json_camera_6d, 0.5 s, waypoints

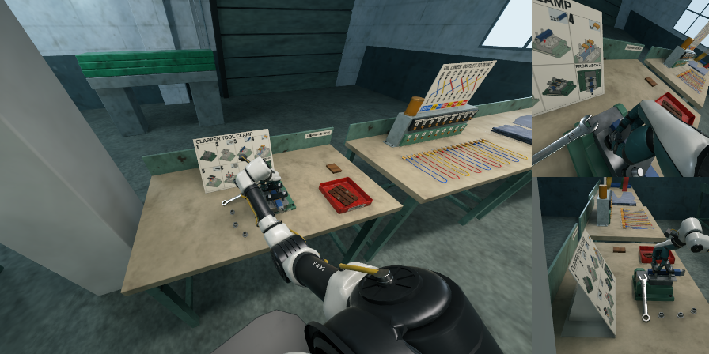R 0 40 847, -16 66 73, 65 -49 58, 6, tips 13 32 124, 16 60 125, 7 45 63, -10 42 56, -22 42 51. Base. Camera 1568, 0 -76 -65
{"arm": {"position": [0.000, 0.040, 0.847], "rotation": [-0.746, -0.567, 0.350, 0.647, -0.491, 0.583], "gripper": 0.006, "thumb": [0.013, 0.032, 0.124], "index": [0.016, 0.060, 0.125], "middle": [0.007, 0.045, 0.063], "ring": [-0.010, 0.042, 0.056], "little": [-0.022, 0.042, 0.051]}, "base": [0.000, 0.000, 0.000]}

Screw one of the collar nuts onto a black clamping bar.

{"arm": {"position": [-0.002, 0.040, 0.848], "rotation": [-0.070, -0.812, 0.580, 0.997, -0.047, 0.054], "gripper": 0.000, "thumb": [0.020, 0.048, 0.119], "index": [0.018, 0.046, 0.120], "middle": [0.007, 0.045, 0.063], "ring": [-0.011, 0.043, 0.056], "little": [-0.022, 0.042, 0.051]}, "base": [0.000, 0.000, 0.000]}
